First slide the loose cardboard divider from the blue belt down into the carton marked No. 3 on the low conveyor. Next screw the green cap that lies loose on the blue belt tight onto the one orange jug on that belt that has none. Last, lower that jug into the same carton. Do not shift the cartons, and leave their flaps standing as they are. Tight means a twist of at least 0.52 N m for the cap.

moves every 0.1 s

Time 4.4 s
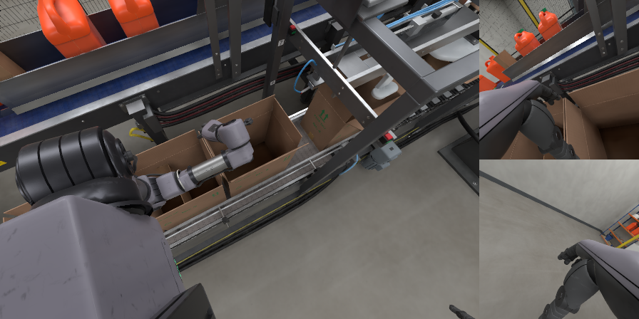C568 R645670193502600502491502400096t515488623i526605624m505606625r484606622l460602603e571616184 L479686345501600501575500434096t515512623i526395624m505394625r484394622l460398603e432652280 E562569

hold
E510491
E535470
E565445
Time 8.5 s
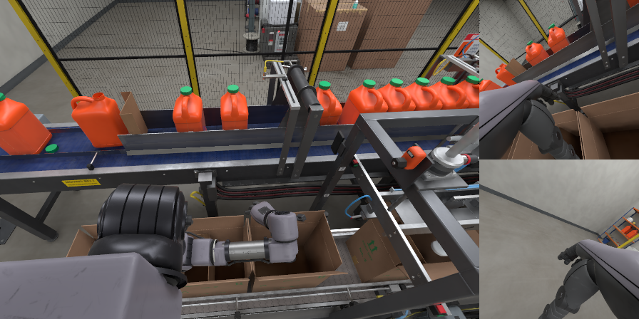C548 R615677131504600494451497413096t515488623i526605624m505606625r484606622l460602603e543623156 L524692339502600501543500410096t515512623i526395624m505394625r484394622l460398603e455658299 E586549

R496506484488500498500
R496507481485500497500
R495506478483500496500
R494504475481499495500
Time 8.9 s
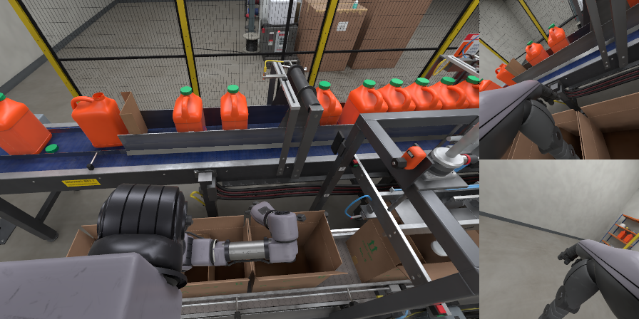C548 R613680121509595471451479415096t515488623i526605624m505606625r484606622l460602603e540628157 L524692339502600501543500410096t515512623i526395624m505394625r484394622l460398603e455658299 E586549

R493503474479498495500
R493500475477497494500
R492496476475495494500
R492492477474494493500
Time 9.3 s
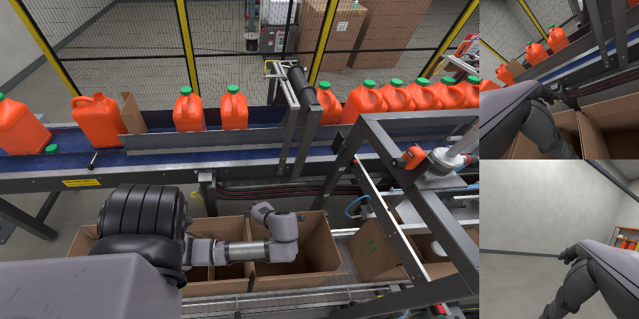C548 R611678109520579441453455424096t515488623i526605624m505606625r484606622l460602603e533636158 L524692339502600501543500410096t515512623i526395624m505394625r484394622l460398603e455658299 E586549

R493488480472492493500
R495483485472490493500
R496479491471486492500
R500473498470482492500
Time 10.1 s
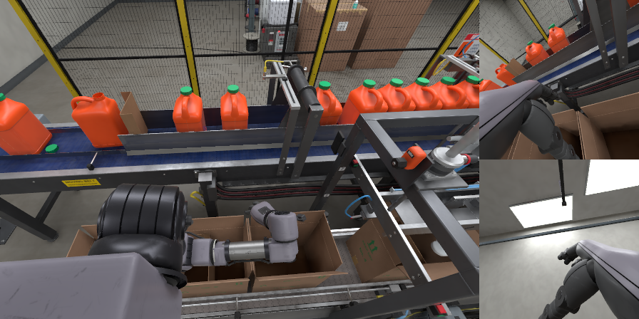C548 R618650114577509436474414457096t515488623i526605624m505606625r484606622l460602603e508652160 L524692339502600501543500410096t515512623i526395624m505394625r484394622l460398603e456658299 E586549

R520463552481462498500
R517469554484463502500
R512475556486465506500
R506481555488467509500
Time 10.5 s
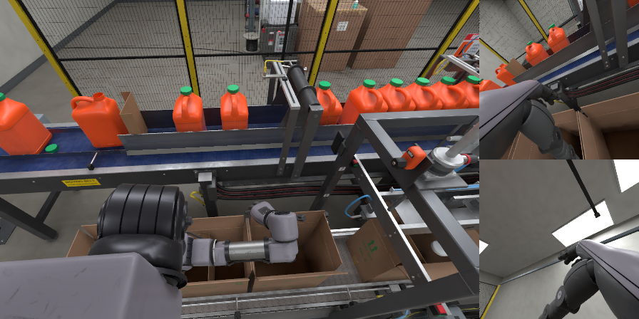C548 R625638139598504482499405470096t515488623i526605624m505606625r484606622l460602603e498655159 L524692339502600501543500410096t515512623i526395624m505394625r484394622l460398603e456658299 E586549

R500487554489469512500
R493493549489473514500
R488499542490478515500
R483503537490480518500
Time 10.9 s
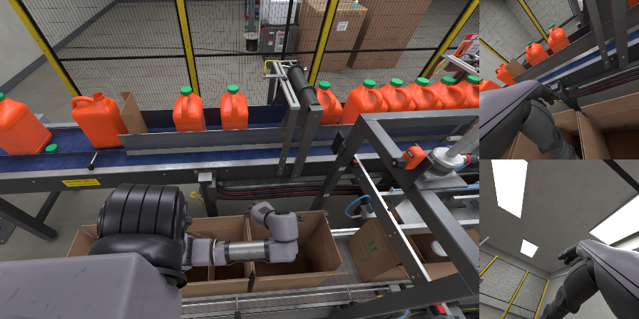C548 R621637161595526516528404490096t515488623i526605624m505606625r484606622l460602603e490657158 L524692339502600501543500410096t515512623i526395624m505394625r484394622l460398603e456658299 E586549

R479505530491484519500
R476507523491488520500
R474510517492491520500
R474511510493494519500
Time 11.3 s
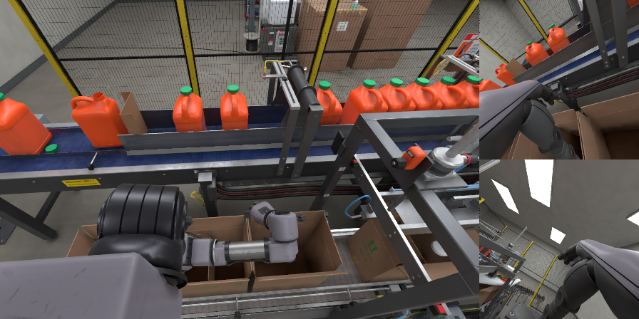C548 R610642171580555524555417508096t515488623i526605624m505606625r484606622l460602603e482658157 L524692339502600501543500410096t515512623i526395624m505394625r484394622l460398603e456658299 E586549

R473511504493497518500
R473510499493500518500
R474509496494502517500
R474507494495504515500
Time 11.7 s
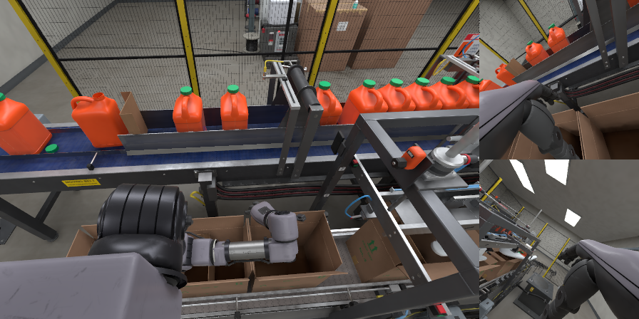C548 R598648169563576517575435515096t515488623i526605624m505606625r484606622l460602603e476658155 L524692339502600501543500410096t515512623i526395624m505394625r484394622l460398603e455658299 E586549

R475506492496505513500
R477504492496505512500
R478503491497505511500
R481502491498505509500
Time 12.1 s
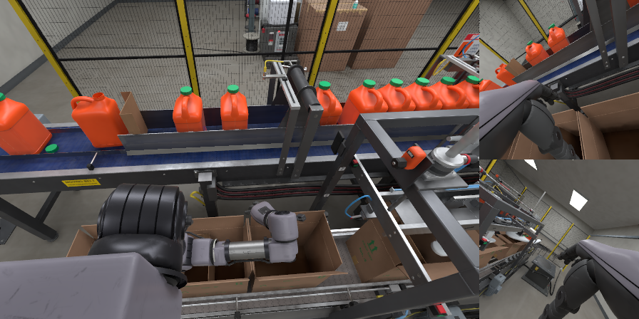C548 R587650165550586509585449511096t515488623i526605624m505606625r484606622l460602603e471658154 L524692339502600501543500410096t515512623i526395624m505394625r484394622l460398603e455658299 E586549

R484502492498505508500
R487501494498504506500
R490500496498503504500
R494501497499502503500
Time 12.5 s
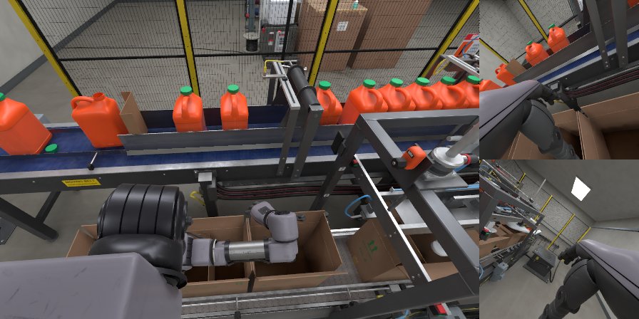C548 R582650163543590504590457507096t515488623i526605624m505606625r484606622l460602603e469657154 L524692339502600501543500410096t515512623i526395624m505394625r484394622l460398603e455658299 E586549

R498500499
R499500499
hold
hold
hold
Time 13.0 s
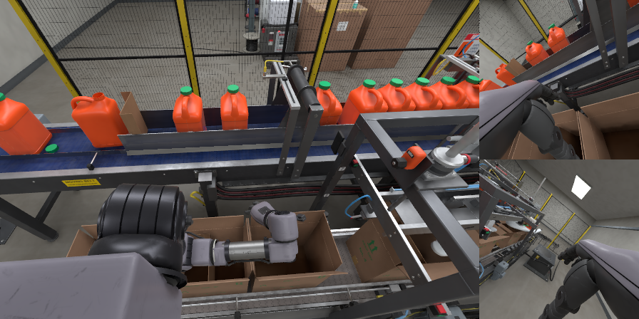C548 R581650162543590504590457507096t515488623i526605624m505606625r484606622l460602603e469657154 L524692339502600501543500410096t515512623i526395624m505394625r484394622l460398603e455658299 E586549

L502500499499502500500
L504499498499504500500
L507498497498507499500
L510498496497510499500
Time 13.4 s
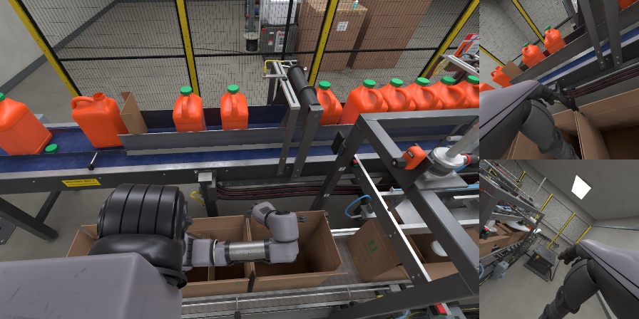C548 R581650162543590504590457507096t515488623i526605624m505606625r484606622l460602603e469657154 L526691338502600499537498407096t515512623i526395624m505394625r484394622l460398603e456658298 E586549

L512497495496513498500
L515496493496515498500
L516495493496517498500
L518494492496518497500
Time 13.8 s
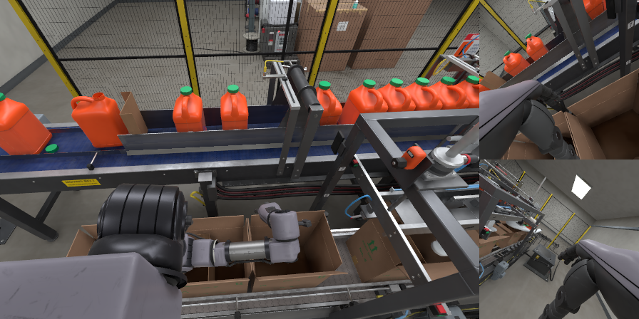C548 R581650162543590503590457507096t515488623i526605624m505606625r484606622l460602603e469657154 L532690335504600492516492402096t515512623i526395624m505394625r484394622l460398603e456658298 E586549

L517494493496518497500
L516493492497518497500
L516492492498518497500
L516492491499519496500
